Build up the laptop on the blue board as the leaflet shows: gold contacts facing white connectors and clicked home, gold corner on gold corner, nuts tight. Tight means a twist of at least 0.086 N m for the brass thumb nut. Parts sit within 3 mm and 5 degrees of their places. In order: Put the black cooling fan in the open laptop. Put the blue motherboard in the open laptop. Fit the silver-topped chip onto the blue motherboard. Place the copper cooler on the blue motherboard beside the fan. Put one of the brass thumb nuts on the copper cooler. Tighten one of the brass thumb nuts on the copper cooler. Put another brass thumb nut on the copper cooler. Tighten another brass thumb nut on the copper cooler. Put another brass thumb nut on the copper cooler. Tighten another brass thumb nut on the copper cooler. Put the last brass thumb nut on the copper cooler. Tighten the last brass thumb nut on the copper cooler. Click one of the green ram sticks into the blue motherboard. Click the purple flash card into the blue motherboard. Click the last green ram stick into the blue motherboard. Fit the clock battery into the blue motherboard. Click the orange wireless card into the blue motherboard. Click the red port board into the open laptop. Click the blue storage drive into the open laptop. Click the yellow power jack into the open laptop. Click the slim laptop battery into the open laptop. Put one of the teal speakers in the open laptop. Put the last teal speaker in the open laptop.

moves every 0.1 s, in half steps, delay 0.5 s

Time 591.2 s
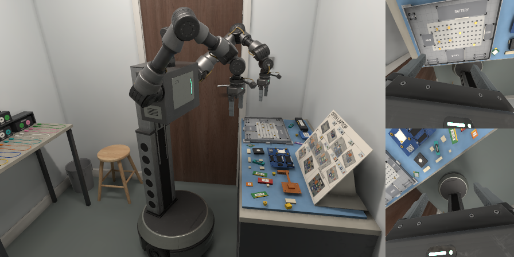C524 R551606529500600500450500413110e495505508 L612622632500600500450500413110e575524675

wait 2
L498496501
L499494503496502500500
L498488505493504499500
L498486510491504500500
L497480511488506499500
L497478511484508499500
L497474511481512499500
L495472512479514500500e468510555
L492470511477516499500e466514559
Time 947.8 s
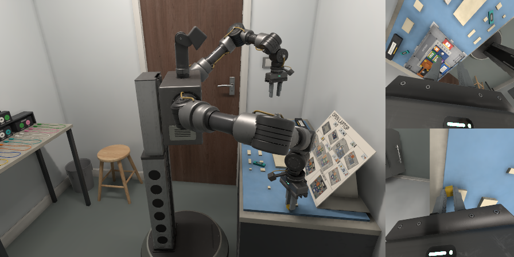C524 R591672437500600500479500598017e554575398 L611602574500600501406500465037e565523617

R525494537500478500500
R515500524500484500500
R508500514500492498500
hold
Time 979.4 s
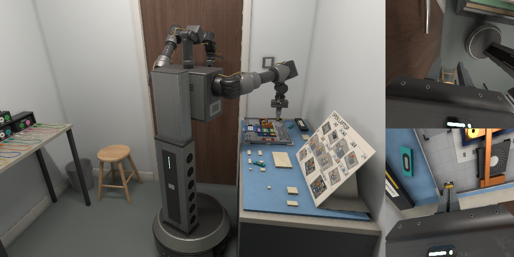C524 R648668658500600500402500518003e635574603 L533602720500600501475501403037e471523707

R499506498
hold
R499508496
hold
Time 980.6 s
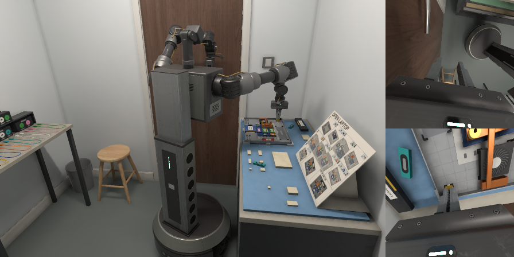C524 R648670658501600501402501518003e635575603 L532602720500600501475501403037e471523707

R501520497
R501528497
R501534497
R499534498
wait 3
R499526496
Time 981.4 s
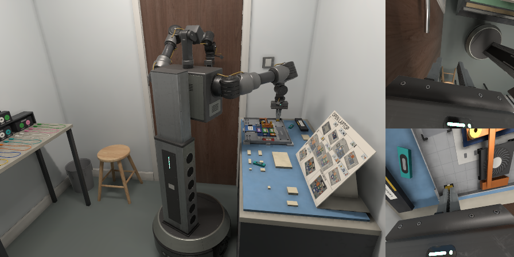C524 R648670658501600501402501519003e635576603 L532602720500600501475501403037e471523708

R499518496
R501510497
R501504497
R499502498
hold
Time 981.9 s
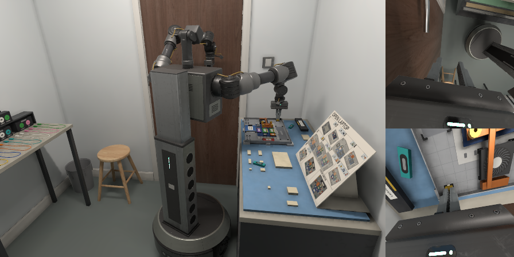C524 R648670658501600501402501519003e635576603 L532602720500600501475501403037e471523708

hold
R499502498500500500519
hold
hold
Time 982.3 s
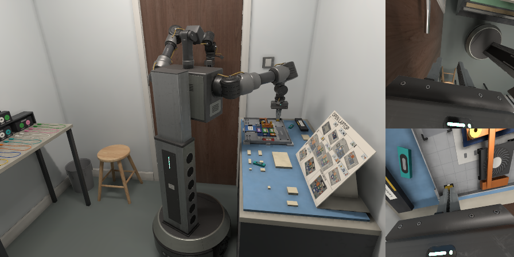C524 R648670658501600500402500518003e635575603 L532602720500600501475501403037e471523707

hold
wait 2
R500496500
R501492502
R501482502
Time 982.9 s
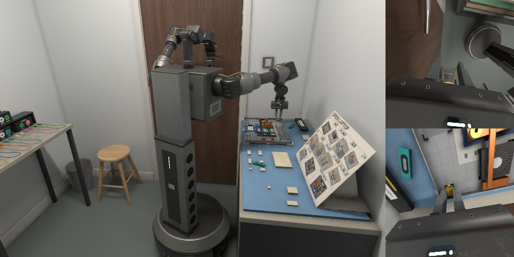C524 R648671658501600500402501518022e635575603 L533602720500600501475501403037e471523707

R503472501
R518466488
R546470472
R573482454500498500500
R592494440
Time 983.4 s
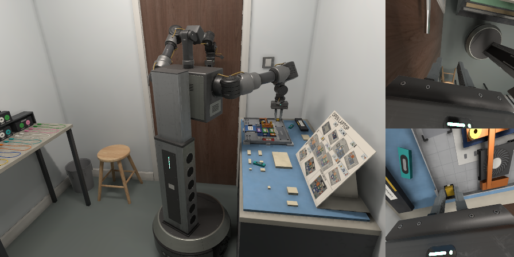C524 R648670658501600500402500518022e635574603 L533602720500600501475501403037e471523707

R601502435
R602504436500498500500
R589504445
R568504457
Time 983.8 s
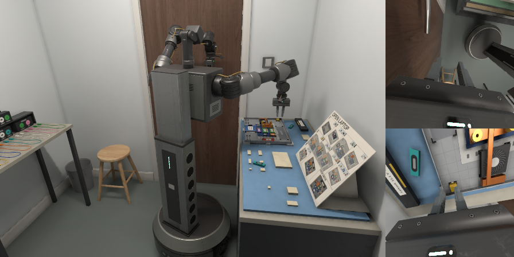C524 R652664656501600500402501518022e636572601 L532602720500600501475500403037e471523707

R543506471
R525506483
R510504493
R503502498
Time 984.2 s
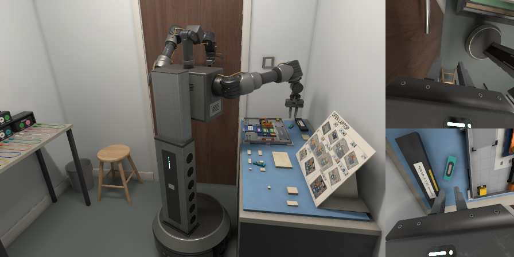C524 R673664642500600501401500517022e638574595 L533602720500600501475501403037e471523707

hold
hold
hold
hold
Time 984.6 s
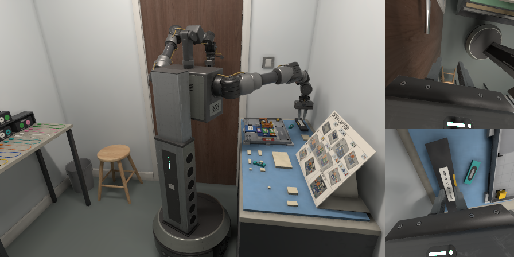C524 R682665637500600501401500516022e638576595 L533602720500600501475501403037e471523707

R500508500498500501538
R500516500
R498522501e498524508
R498522501e501524502
R499520498e499524503
R501518497e499518503 Le500500500
R500512500e498512501
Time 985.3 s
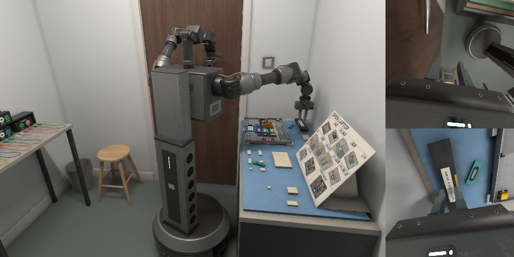C524 R682666637500600500401500517025e638577597 L532602720500600501475501403037e471523707

hold
R501498502
hold
hold
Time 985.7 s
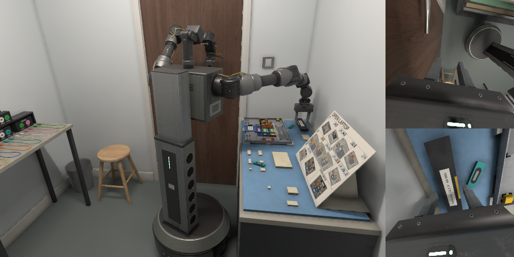C524 R682670637500600500401500516060e638581597 L533602720500600501475500403037e471523708

hold
hold
R500500500500500500480
hold
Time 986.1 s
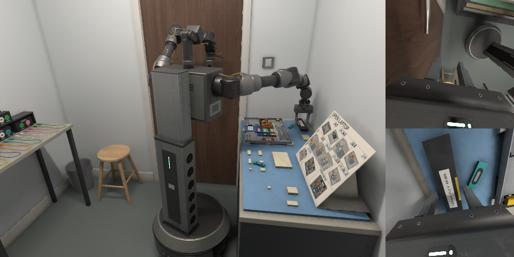C524 R682672637500600500401500516060e638582597 L532602720500600501475501403037e471523707

hold
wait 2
R500498500500500500492
hold
hold
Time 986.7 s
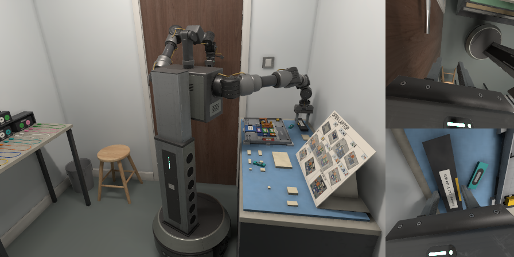C524 R682672637500600500401500516046e638582597 L532602720500600501475501403037e471523707

hold
hold
R497498499
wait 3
R498494501
R498488501
R498472501
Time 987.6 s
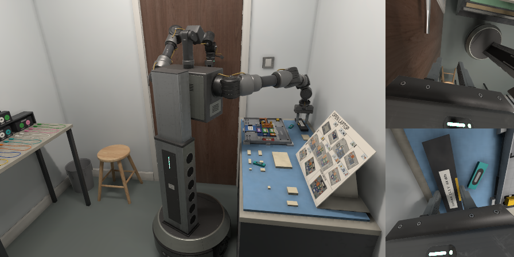C524 R682672637500600500401500516045e638582597 L533602720500600501475500403037e471523707

R495460496
R479448487
R459450472
R433464454
R412482436
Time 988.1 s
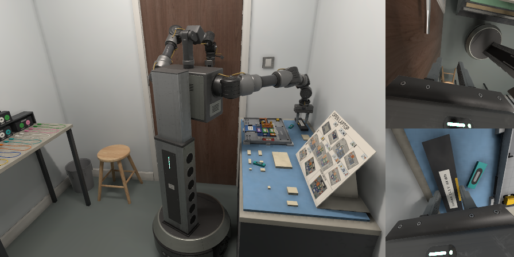C524 R682670637500600500401500517045e638581597 L533602720500600501475500403037e471523707

R400494430
R397498429
R397500432
R399502433e498504422
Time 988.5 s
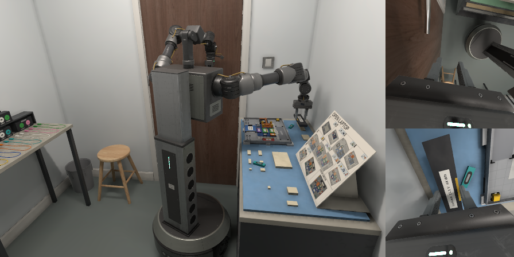C524 R674661632500600500401500517045e641573584 L533602720500600500475500403037e471523707

R409504440e497504435
R426508451e497506452
R451514466e497506471
R472520480e498510487
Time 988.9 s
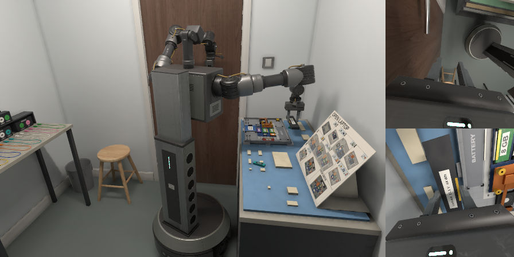C524 R657661620501600500401501516045e643573566 L533602720500600501475500403037e471523707

R488516493
R494514499
hold
R499502498500498500500
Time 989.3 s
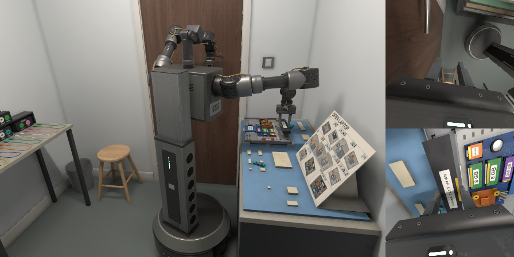C524 R640663608500600500401500516045e643574551 L532602720500600501475501403037e471523707

hold
hold
hold
hold
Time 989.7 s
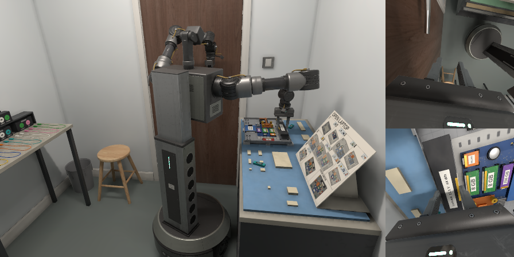C524 R638666607500600500401500517045e643576551 L533602720500600501475501403037e471524707

R499504498498502494500
R499508498499502488500
R497514499
R498514501499500496500
R498512501
R500508500
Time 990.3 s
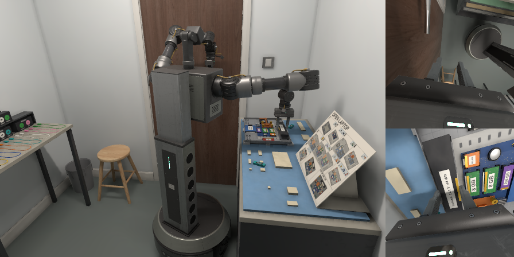C524 R639666607500600500401500516045e643576551 L533602720500600501475501403037e471524707

R500506500
R500504500501500497500
hold
hold
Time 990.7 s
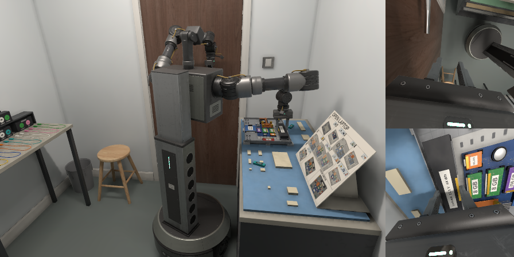C524 R638668607505600499402505517045e643577552 L533602720500600501475501403037e471524707

hold
hold
hold
R500498500500500500500
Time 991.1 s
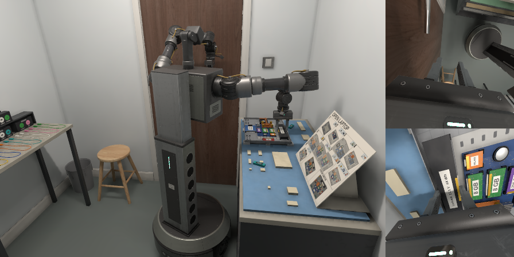C524 R638670607505600499401505516045e643578553 L532602720500600501475501403037e471524707

hold
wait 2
R500498500500500500500
hold
hold
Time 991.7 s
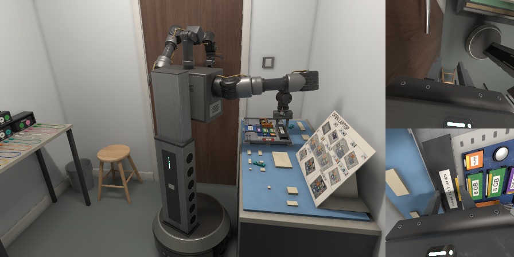C524 R638670607504600500401504516045e643577552 L533602720500600501475501403037e471524707

hold
hold
R498500501500500500510
R498500501500500500508
hold
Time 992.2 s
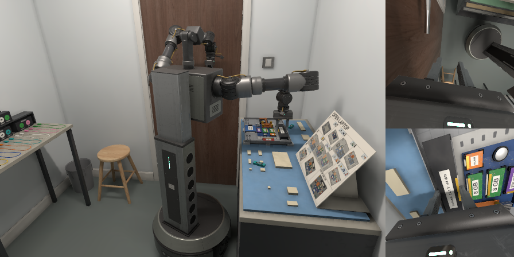C524 R638670607504600500401504516045e643578552 L533602720500600501475501403037e471524707

hold
R499496498
R499492498
R500490500499500503500
R500494500500500507500
R502498499
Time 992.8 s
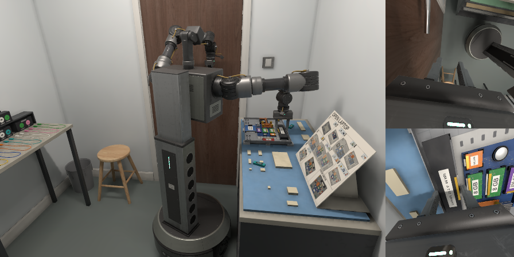C524 R638670607504600500401504516053e643578552 L533602720500600501475501403037e471524707

hold
R500500500501500502500
hold
hold
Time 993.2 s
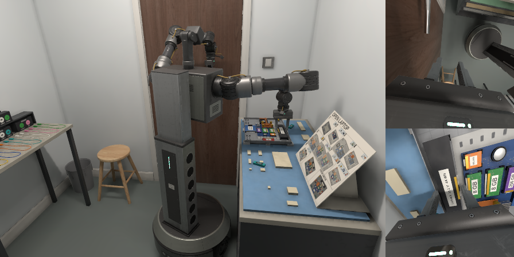C524 R638668607502600499401502516053e643577552 L532602720500600501475501403037e471524707

hold
hold
R500502500
hold
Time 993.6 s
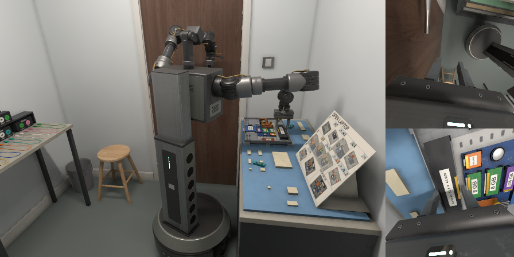C524 R638668607500600500401500516053e643577551 L533602720500600501475501403037e471524707

hold
hold
R499500498500500500471
hold
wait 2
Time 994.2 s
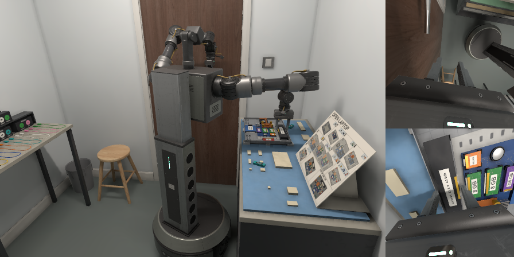C524 R638668607500600500401500516053e643577551 L533602720500600501475501403037e471524707

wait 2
R500502500
R500506500
R500512500
R500516500
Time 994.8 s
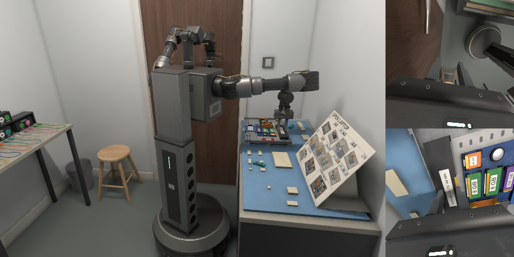C524 R638668607500600500401500516024e643577551 L533602720500600501475501403037e471524707

R500520500
R500528500500500500500
R502530499
hold
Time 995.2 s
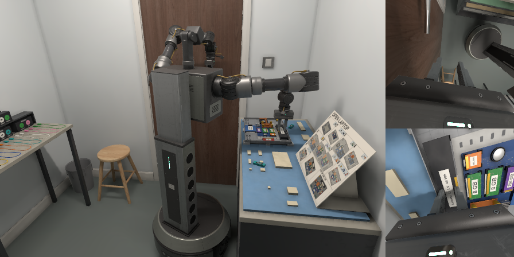C524 R638669607500600500401500516024e643578551 L532602720500600501475501403037e471524707

R502524499
R502512499
R502498499
R502482499
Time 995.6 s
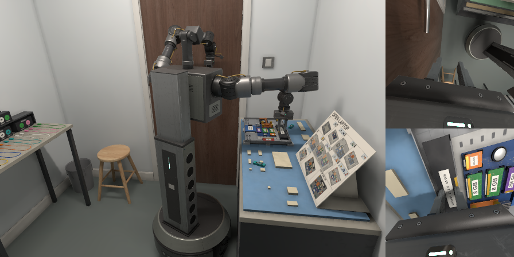C524 R638670607500600500401500516024e643578552 L532602720500600501475501403037e471524707

R500474500
hold
hold
hold
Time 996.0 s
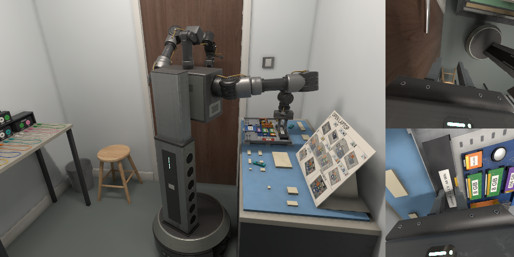C524 R638670607500600500401500516024e643578552 L532602720500600501475501403037e471524707

hold
hold
hold
R501488502500506500540
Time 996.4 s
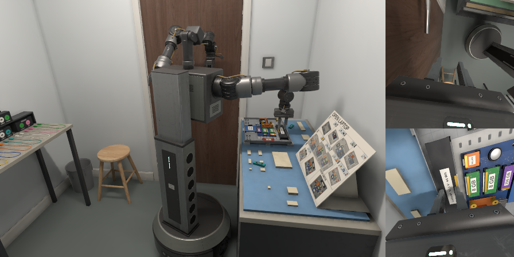C524 R638666607500600500401500516024e643577551 L532602720500600501475501403037e471524707

R506480508500514500540
R514480517500532500540
R521490524500548500539
R528496532500566500500e501492531
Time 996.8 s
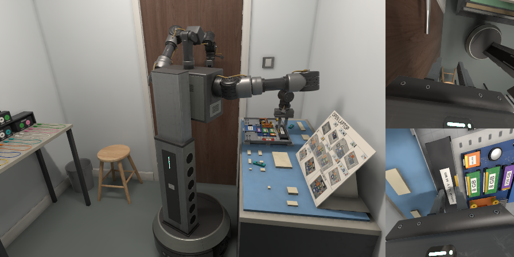C524 R638666607500600500401500516024e643577551 L533602720500600501475501403037e471524707

R532500537500576500500e502484539
R537500540500584500500e501482545
R537500540500584500500e501488545
R537504538499584498500e500500543
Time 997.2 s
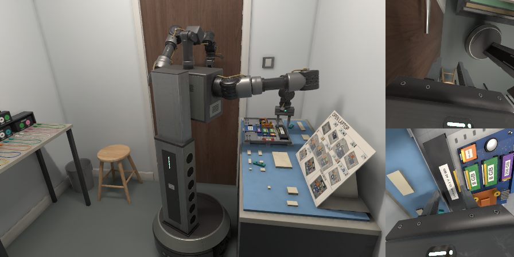C524 R641663610500600500407500536065e643576553 L532602720500600501475501403037e471524707

R536502539500584500500e501504540
R536502539500584500500
R537502540502586499500
R536502539499586498500
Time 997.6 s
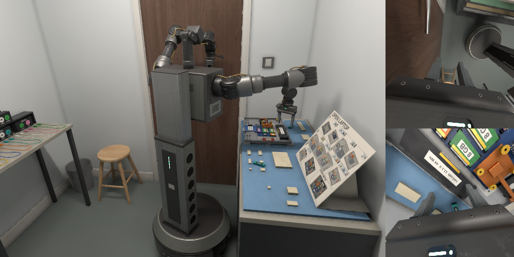C524 R648663617500600500439500579075e643573561 L532602720500600501475501403037e471524707

R536502539500584500500e495496549
R533502538500578500500e493494551
R531502535502570499500e493500543
R524506525499556498500
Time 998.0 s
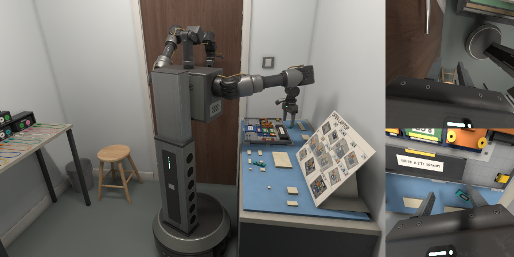C524 R655664625500600500493500600075e643574569 L533602720500600501475501403037e471523707

R518510517499542498500
R509512511500522500500
R503512505502510499500
hold
